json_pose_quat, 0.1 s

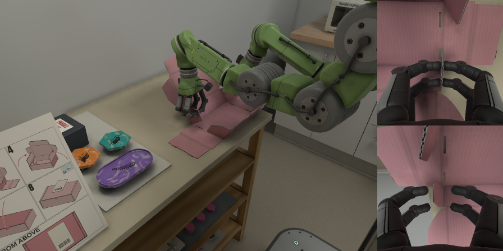R 544 -118 69, 35 1 -94, -2 100 0, 38, tips 19 -27 131, 18 27 130, -18 27 130, -18 -27 131. L 566 115 45, -16 0 -99, -2 100 0, 0, tips 19 10 127, 18 -5 127, -18 -5 128, -18 10 129. Base. Camera -2 785 603, 54 -62 -57, -75 -67 1
{"right": {"position": [0.544, -0.118, 0.069], "rotation": [0.179, -0.012, 0.984, 0.004], "gripper": 0.038, "thumb": [0.019, -0.027, 0.131], "index": [0.018, 0.027, 0.130], "middle": [-0.018, 0.027, 0.130], "ring": [-0.018, -0.027, 0.131]}, "left": {"position": [0.566, 0.115, 0.045], "rotation": [0.078, 0.011, -0.997, 0.001], "gripper": 0.000, "thumb": [0.019, 0.010, 0.127], "index": [0.018, -0.005, 0.127], "middle": [-0.018, -0.005, 0.128], "ring": [-0.018, 0.010, 0.129]}, "base": [0.000, 0.000, 0.000]}

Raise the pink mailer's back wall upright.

{"right": {"position": [0.524, -0.123, 0.074], "rotation": [0.092, -0.012, 0.996, 0.003], "index": [0.018, 0.027, 0.131]}, "left": {"position": [0.558, 0.115, 0.042], "rotation": [0.000, 0.011, -1.000, 0.000], "thumb": [0.019, -0.001, 0.120], "index": [0.018, 0.017, 0.109], "middle": [-0.018, 0.018, 0.107], "ring": [-0.018, -0.017, 0.107]}}
